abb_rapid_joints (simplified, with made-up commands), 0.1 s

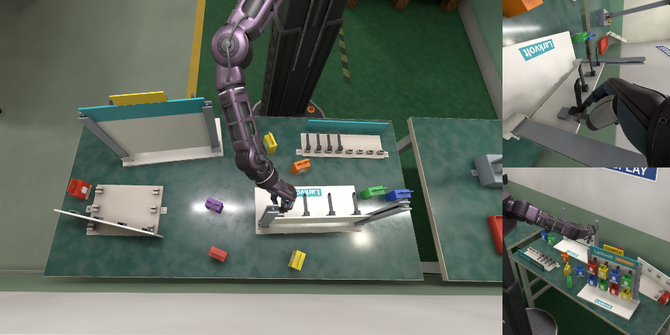R joints 35 51 -57 57 -50 29 47, 559 -349 176, 62 -18 -77, 28 96 0, 4, tips 16 28 104, 15 50 105, 5 38 52, -9 36 47, -19 35 43. Torso joints 823. Base. Camera 659 -509 920, -32 14 -94, 30 95 4
MoveAbsJ [35.5,51.5,-57.1,57.3,-49.9,29.0,47.3], v10, fine, tool0;
g_MoveTo 3.7;
Set_thumb [16.4,27.8,104.2];
Set_index [14.6,50.1,105.3];
Set_middle [5.2,38.1,52.2];
Set_ring [-9.0,36.2,47.0];
Set_little [-18.5,35.3,42.5];
Set_torso [823.2];
Set_base [0.0,0.0,0.0];

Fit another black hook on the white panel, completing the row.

MoveAbsJ [36.6,49.8,-56.3,53.3,-49.5,31.2,45.4], v200, fine, tool0;
g_MoveTo 0.0;
Set_thumb [17.5,49.7,95.2];
Set_index [17.0,28.6,95.5];
Set_middle [5.2,37.6,52.6];
Set_ring [-9.1,36.4,47.0];
Set_little [-18.2,35.3,42.5];
Set_base [-0.1,-0.1,0.0];
